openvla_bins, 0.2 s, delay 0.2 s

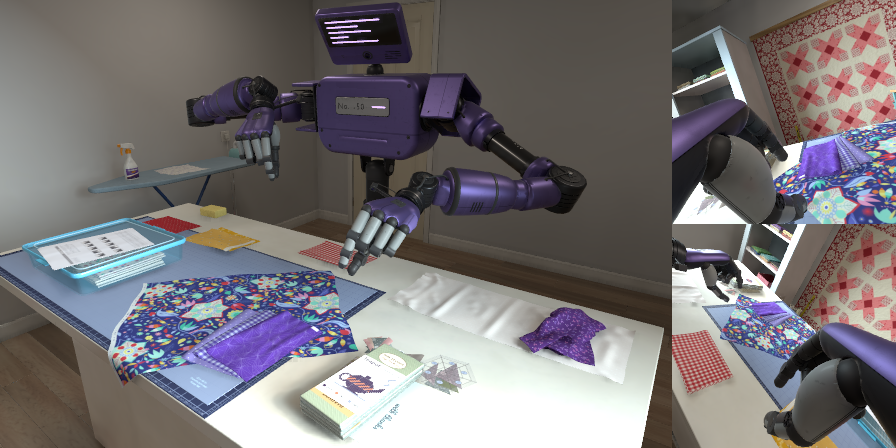R -230 -184 1647, 15 97 21, -18 24 -95, 25, tips 26 46 218, 37 118 220, 2 76 129, -18 70 116, -38 68 104. L 36 101 1185, -52 85 -10, 25 27 93, 43, tips 27 -34 218, 27 -130 219, 11 -76 130, -17 -70 116, -37 -69 105. Camera 591, -2 -95 -32

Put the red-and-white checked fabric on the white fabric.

128 128 128 128 128 128 37 128 128 128 128 128 128 128 128 128 128 128 128 128 128 128 113 123 159 142 134 116 65 128 128 128 128 128 128 128 128 128 128 128 128 128 128 128
